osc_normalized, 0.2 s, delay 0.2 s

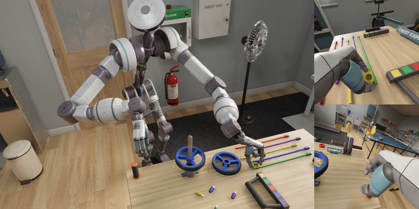R 633 -383 925, 30 1 -95, 68 -70 20, 34, tips 21 31 153, 30 85 154, 6 85 154. L 969 125 781, 39 -15 -91, -35 -94 0, 25, tips 23 -23 154, 23 -82 155, 8 -54 93. Base. Camera 1427 -756 1774, -72 43 -54, 55 83 -8

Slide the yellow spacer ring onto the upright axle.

[-0.092, -0.210, -0.017, 0.077, -0.007, -0.135, 0.43, 0.000, 0.000, 0.000, 0.000, 0.000, 0.000, 0.000, 0.000, 0.000, -0.001, -0.006, 0.050, 0.000, 0.000, 0.000, 0.87, 0.002, -0.012, -0.001, -0.002, 0.013, -0.004, 0.000, 0.004, -0.023, 0.000, 0.000, 0.000]
